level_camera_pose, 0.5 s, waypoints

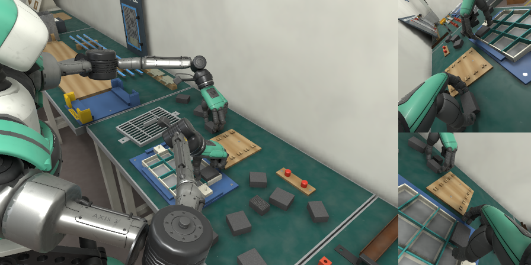R 18 630 692, 1 100 1, 78 -2 63, 63, tips 15 8 125, 24 85 126, 7 86 126, -10 41 59, -22 40 54. L 36 641 954, 0 100 -2, -57 1 82, 48, tips 15 -12 125, 23 -74 126, 7 -76 126, -10 -40 66, -22 -39 59. Base. Camera 670, -1 58 82, 100 2 0
R504657423501600501578498563063t500500500i500500500m500500500r500500500l500500500 L509660488500600498443501582048t500500500i500500500m500500500r500500500l500500500 B500500500

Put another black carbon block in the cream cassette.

R505654422501600501578498563064i500501500m500501500r501498505l501500505 L509657488500600498443501582030t501485498i500505499m499509498r500500495l501499497
